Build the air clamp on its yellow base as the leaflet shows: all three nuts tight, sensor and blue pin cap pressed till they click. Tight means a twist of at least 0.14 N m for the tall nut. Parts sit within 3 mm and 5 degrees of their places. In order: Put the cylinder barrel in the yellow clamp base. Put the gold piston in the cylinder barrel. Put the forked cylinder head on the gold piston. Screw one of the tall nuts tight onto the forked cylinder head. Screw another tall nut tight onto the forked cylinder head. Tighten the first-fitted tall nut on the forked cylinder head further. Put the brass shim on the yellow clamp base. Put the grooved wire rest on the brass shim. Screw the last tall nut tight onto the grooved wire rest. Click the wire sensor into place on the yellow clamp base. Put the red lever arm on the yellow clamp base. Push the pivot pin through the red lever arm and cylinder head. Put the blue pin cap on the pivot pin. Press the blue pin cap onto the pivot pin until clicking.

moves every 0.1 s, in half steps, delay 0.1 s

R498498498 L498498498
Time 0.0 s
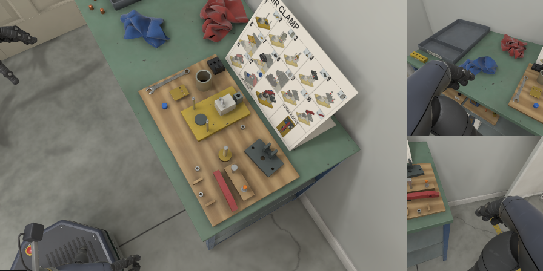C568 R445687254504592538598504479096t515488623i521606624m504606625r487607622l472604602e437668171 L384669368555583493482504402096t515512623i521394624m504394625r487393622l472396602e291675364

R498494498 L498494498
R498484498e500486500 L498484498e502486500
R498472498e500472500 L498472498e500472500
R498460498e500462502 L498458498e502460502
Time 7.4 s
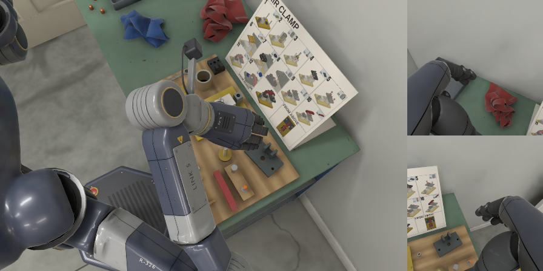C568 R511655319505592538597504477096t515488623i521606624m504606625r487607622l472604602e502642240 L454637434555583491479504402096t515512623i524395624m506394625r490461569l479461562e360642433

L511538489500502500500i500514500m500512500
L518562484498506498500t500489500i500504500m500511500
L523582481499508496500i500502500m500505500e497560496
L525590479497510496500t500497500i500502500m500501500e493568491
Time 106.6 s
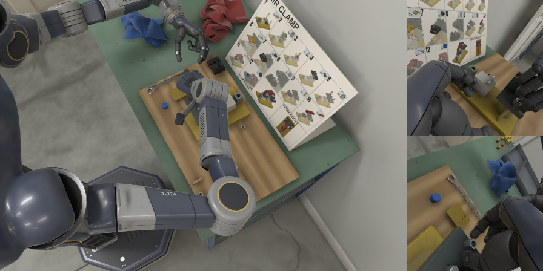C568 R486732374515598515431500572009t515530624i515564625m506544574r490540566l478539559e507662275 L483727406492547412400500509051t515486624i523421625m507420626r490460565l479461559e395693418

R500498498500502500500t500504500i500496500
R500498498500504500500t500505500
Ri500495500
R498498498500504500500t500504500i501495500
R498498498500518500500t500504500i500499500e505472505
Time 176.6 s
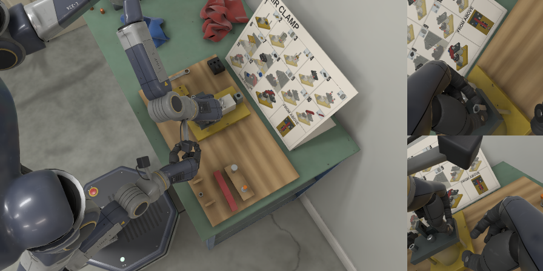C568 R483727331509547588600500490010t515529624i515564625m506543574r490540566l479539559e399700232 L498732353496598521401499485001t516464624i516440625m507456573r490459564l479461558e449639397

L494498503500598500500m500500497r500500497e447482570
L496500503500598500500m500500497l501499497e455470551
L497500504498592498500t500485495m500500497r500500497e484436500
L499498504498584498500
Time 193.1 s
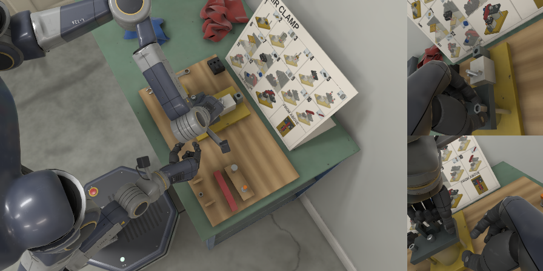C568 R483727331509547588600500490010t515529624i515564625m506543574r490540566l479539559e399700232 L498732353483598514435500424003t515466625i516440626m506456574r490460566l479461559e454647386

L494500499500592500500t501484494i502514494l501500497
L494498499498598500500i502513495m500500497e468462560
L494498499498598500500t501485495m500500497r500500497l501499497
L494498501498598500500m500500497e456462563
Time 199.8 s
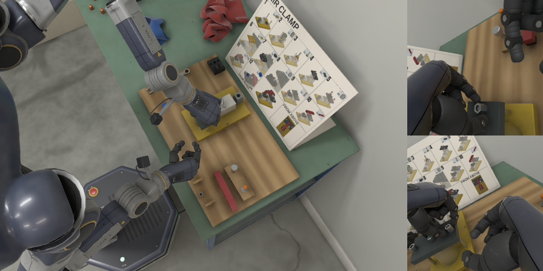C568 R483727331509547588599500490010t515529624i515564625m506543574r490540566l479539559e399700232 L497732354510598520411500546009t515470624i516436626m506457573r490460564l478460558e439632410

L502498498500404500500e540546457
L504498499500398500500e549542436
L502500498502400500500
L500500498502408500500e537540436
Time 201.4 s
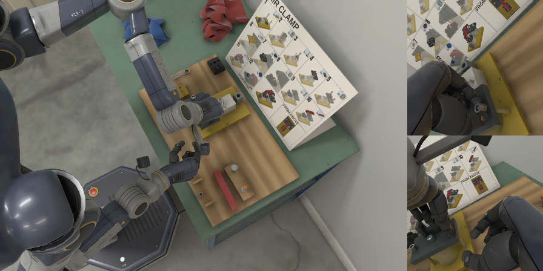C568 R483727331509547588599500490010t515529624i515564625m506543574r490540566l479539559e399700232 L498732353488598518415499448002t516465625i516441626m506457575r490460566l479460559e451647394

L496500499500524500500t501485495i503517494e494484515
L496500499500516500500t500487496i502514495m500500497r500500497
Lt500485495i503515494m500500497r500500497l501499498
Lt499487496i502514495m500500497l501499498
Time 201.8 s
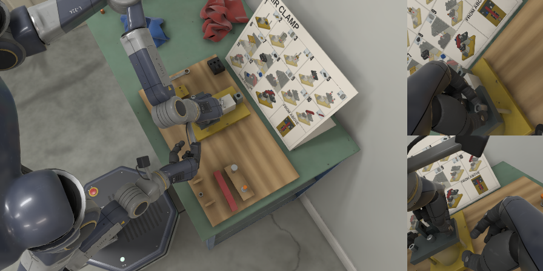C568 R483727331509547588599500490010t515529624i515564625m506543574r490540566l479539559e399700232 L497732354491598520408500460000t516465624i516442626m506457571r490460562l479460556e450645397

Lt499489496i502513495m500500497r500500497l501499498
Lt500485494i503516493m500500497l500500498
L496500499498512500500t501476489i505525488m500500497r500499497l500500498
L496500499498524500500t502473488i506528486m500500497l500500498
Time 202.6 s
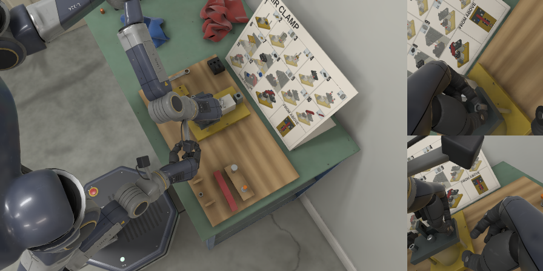C568 R483727331509547588600500490010t515529624i515564625m506543574r490540566l479539559e399700232 L497732354493598521404499472000t517464624i516442625m507456564r490459557l478459552e448644399

Lr499499499
L498500500500512500500m500499499r499499499
L496500499500524500500
L496500499498520500500
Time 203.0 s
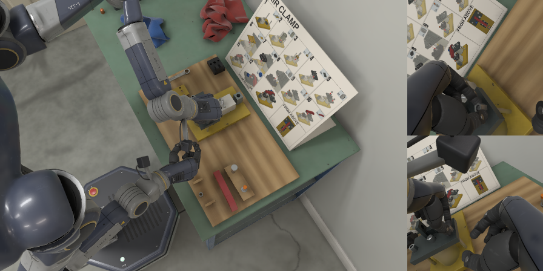C568 R483727331509547588600500490010t515529624i515564625m506543574r490540566l479539559e399700232 L497732354495598521402500478000t517464624i516442625m507455563r490458556l478458551e448644400

Le498492502
hold
hold
L498500500500514500500
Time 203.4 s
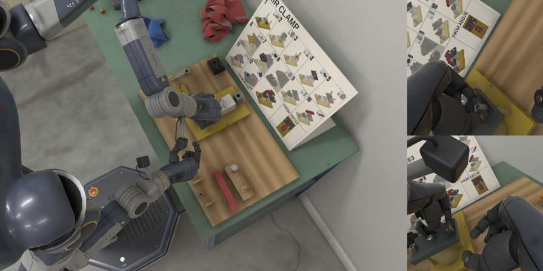C568 R483727331509547588599500490010t515529624i515564625m506543574r490540566l479539559e399701232 L497732354496598521401500484000t517464624i516442625m507454563r490458556l478458551e447642402

L496500499500526500500
L496500499500518500500
L498500500500506500500
hold
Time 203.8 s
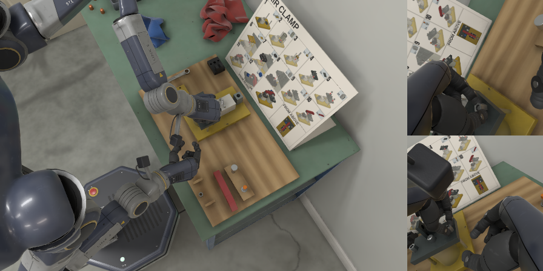C568 R483727331509547588600500490010t515529624i515564625m506543574r490540566l479539559e399701232 L497732354499598521400500496000t517464624i516442625m507454563r490458556l478458551e445641404

hold
L496500499500514500500t500468484
L496500499500526500500
L496500499500518500500
hold
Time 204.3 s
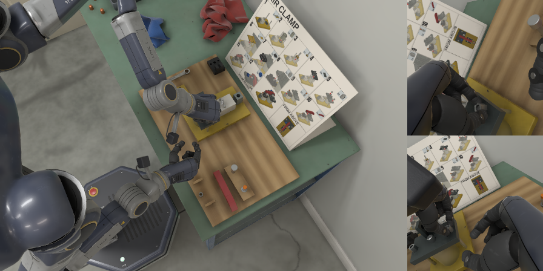C568 R483727331509547588600500490010t515529624i515564625m506543574r490540566l479539559e399701232 L497732354501598522400500506000t517464624i516442625m507454563r490458556l478458551e444641406

hold
L496500499498514500500e493488509
L496500499498526500500
L496500499500520500500
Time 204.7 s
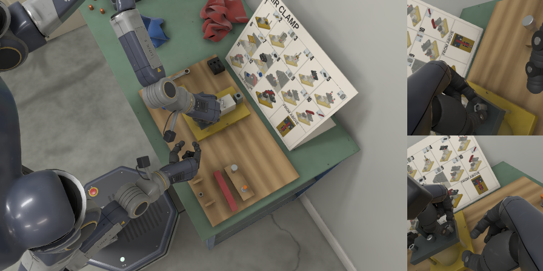C568 R483727331509547588599500490010t515529624i515564625m506543574r490540566l479539559e399700232 L497732354503598521401500512000t516464623i516442625m507454563r490458556l478458551e443639407

hold
hold
L496500499500514502500
L496500499500524502500
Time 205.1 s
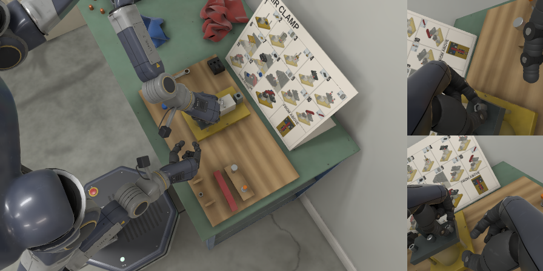C568 R483727331509547588599500490010t515529624i515564625m506543574r490540566l479539559e399700232 L497732354505598521402500521000t516464624i516442625m507454563r490458556l478458551e442638408

L496500499500518500500
hold
hold
L496500499500514500500
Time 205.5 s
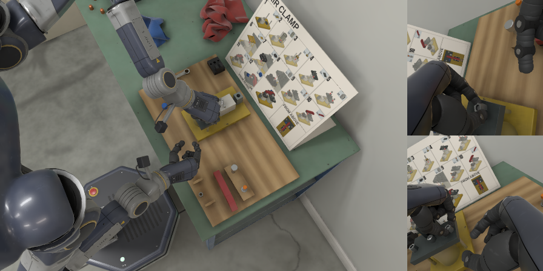C568 R483727331509547588600500490010t515529624i515564625m506543574r490540566l479539559e399700232 L497732354507598520405500532000t517463623i516442625m507454563r490458556l478458551e440637410

L496500499500526500500
L496500499500518500500
hold
hold
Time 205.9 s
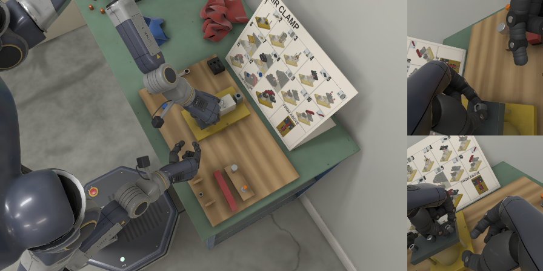C568 R483727331509547588600500490010t515529624i515564625m506543574r490540566l479539559e399700232 L497732354509598519410500543000t517463623i516442625m507454563r490458556l478458551e439636411

L498500500500514502500e501480496
L496498499500526502500
L496498499500520500500
hold
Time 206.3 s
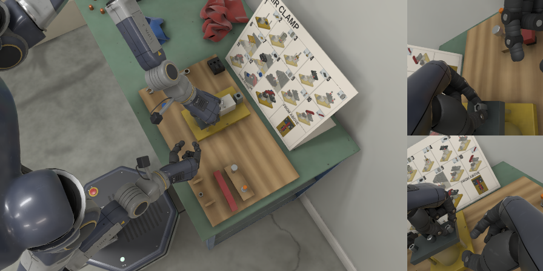C568 R483727331509547588600500490010t515529624i515564625m506543574r490540566l479539559e398700232 L497732354511598518415500552000t517463624i516442625m507454563r490458556l478458551e439633411

hold
L496500499500514500500t498469484i507535480
L496498499500526500500
L496498499500518500500
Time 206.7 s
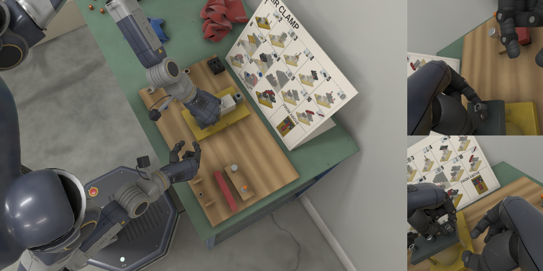C568 R483727331509547588599500490010t515529624i515564625m506543574r490540566l479539559e398700232 L497732354512598517419500558000t517464624i516442625m507454563r490458556l478458551e438631411

hold
hold
L496500499500514500500
L496500499500522500500
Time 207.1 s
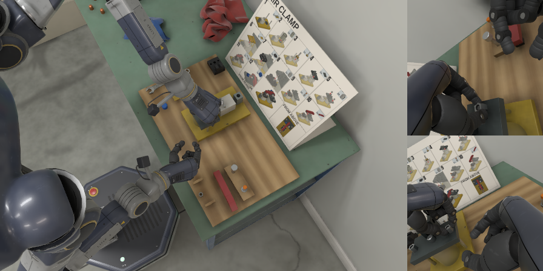C568 R483727331509547588599500490010t515529624i515564625m506543574r490540566l479539559e398700232 L497732354514598516423500564000t517463623i516442625m507454563r490458556l478458551e438629410

L496500499500516500500
hold
hold
L496498499502510500500
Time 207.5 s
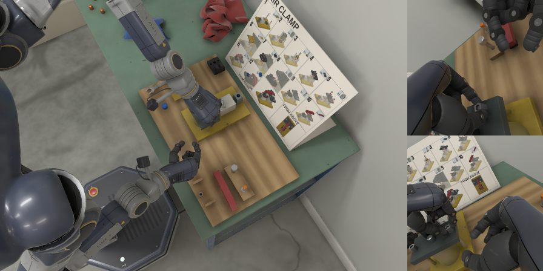C568 R483727331509547588599500490010t515529624i515564625m506543574r490540566l479539559e398700232 L497733354515598515430500572000t518463623i516442625m507454563r490458556l478458551e439626408

L496498499502518500500
L496500499500514500500t496470485i507536479
hold
L496498499
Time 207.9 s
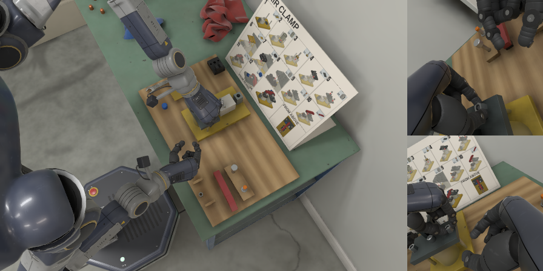C568 R483727331509547588599500490010t515529624i515564625m506543574r490540566l479539559e398700232 L497733354516598514437500577000t518463623i516442625m507454563r490458556l478458551e440623406

hold
L496500499500502500500
L496500499500514500500
L496500499500524500500
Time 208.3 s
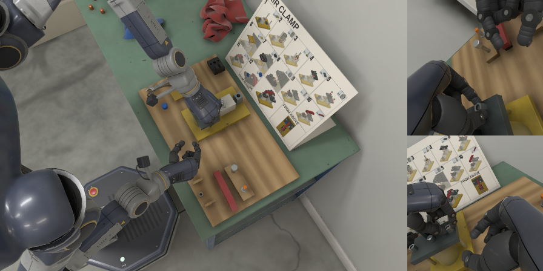C568 R483727331509547588599500490010t515529624i515564625m506543574r490540566l479539559e398700232 L497733354517598513438500579000t517463623i516442626m507454563r490458556l478458551e440623405

L496500501502516500500
L496498501502506500500
hold
hold
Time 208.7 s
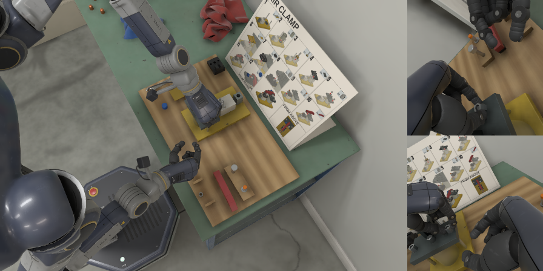C568 R483727331509547588599500490010t515529624i515564625m506543574r490540566l479539559e398700232 L497733354518598512447500585000t516463623i516442626m507454563r490458556l478458551e442620401

L498498500500514500500e497508508
L498498502500524500500
L496500501500520500500
hold
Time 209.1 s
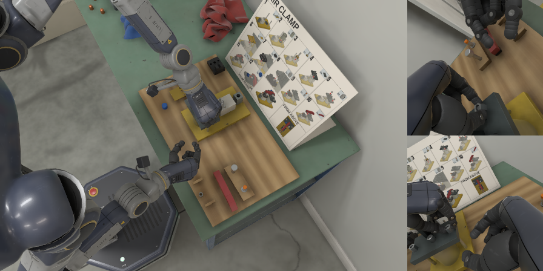C568 R483727331509547588599500490010t515529624i515564625m506543574r490540566l479539559e399700232 L497733354519598510456500590000t516463623i516442626m507454563r490458556l478458551e441621402

hold
L496500501500516500500
L496500501500526500500
L496500501500518500500
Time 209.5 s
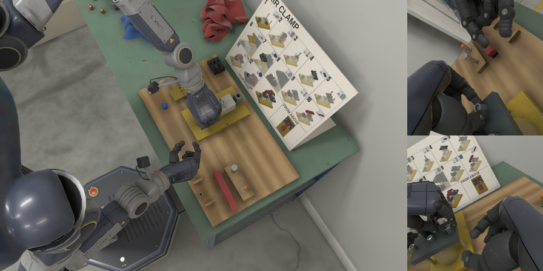C568 R483727331509547588599500490010t515529624i515564625m506543574r490540566l479539559e399700232 L497733354520598508464500593000t516463623i516442626m507454563r490458556l478458551e441621403

hold
hold
L496500501502508500500e502504500
L496500501502514500500
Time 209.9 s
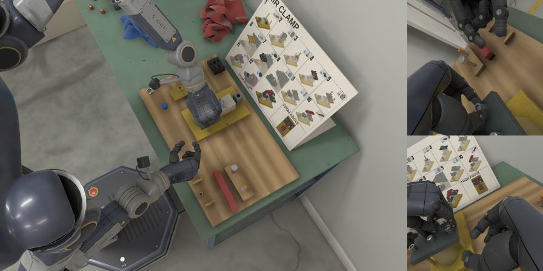C568 R483727331509547588599500490010t515529624i515564625m506543574r490540566l479539559e399700232 L497733354521598507469500595000t517463623i516442626m507454563r490458556l478458551e442621402

hold
hold
Lt496477490i505529486
L496500501500502500500t498492497i502510496
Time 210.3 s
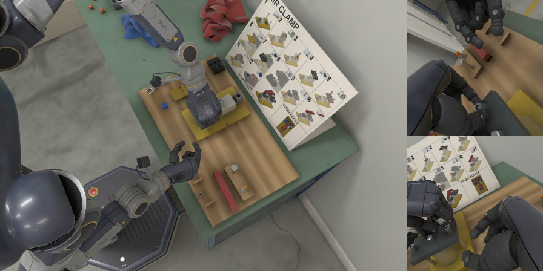C568 R483727331509547588599500490010t515529624i515564625m506543574r490540566l479539559e398700232 L497733354521598506473499596000t517463623i516442626m507454563r490458556l478458551e442622403

Lt500501500i500499500
Lt500502500i499498500
Lt500504500i500498500
Lt500505500i500497499
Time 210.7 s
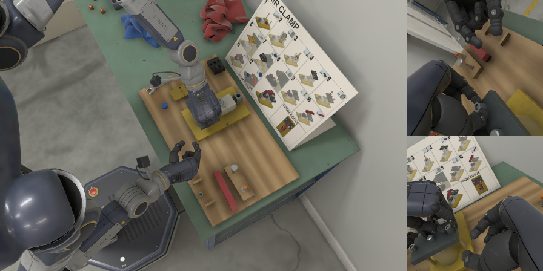C568 R483727331509547588600500490010t515529624i515564625m506543574r490540566l479539559e399700232 L497733354521598506474500597004t517465623i515438626m507454563r490458556l478458551e442622403

Lt499506501i500497499m500502504r500500503l500501502
Lt498506501m500503505r500501504l501502505
Lt498505501m500501505r500502507l500501504
Lt498505501m500500503r500500504
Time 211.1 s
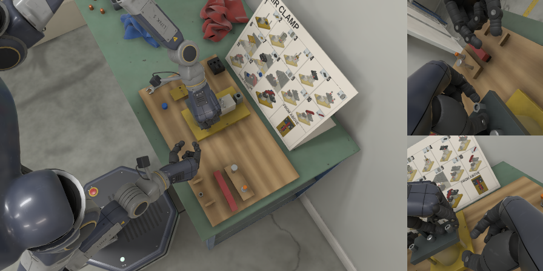C568 R483727331509547588600500490010t515529624i515564625m506543574r490540566l479539559e399700232 L497733354521598506474499597009t516470624i515435625m507457567r490458559l478460554e442622403

Lt498504501i500501500m500500502r500500503l500500502
Lm500500502r500500502
Lm500500502r500500502
L498500500500494500500t500501500m500500502r500500502l500500502
L498500498500464500500t500500501m499500502r500500502
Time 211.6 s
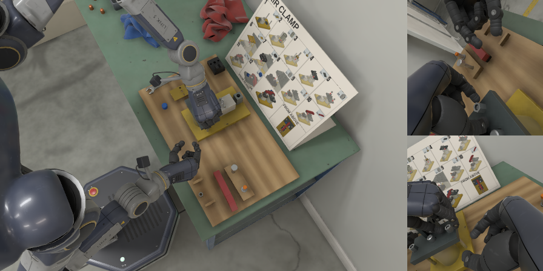C568 R483727331509547588599500490010t515529624i515564625m506543574r490540566l479539559e399700232 L497733354521598506474499597012t514473625i515435625m507457569r490459564l478460557e442622402

L501500496498430500500t500499500m499500502
L501500496498414500500m500500502r500501501l501500501
L501500494500408500500t502498500m500500502
L501500494500406500500t503498500m500500502l501501501e508554513
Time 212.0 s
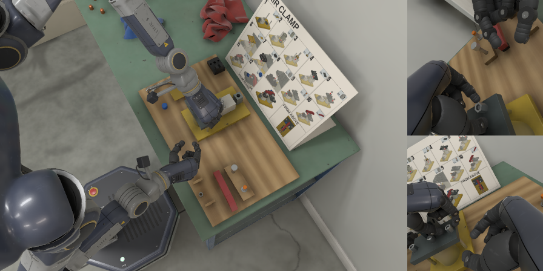C568 R483727331509547588600500490010t515529624i515564625m506543574r490540566l479539559e399700232 L497733354516598514435500576012t513473625i515435625m506457572r490459566l478460559e441622403

L499500496500406500500e507588525
L498500500502410500500m500499502
L498500500502420500500m500499501
L498500498500452500500
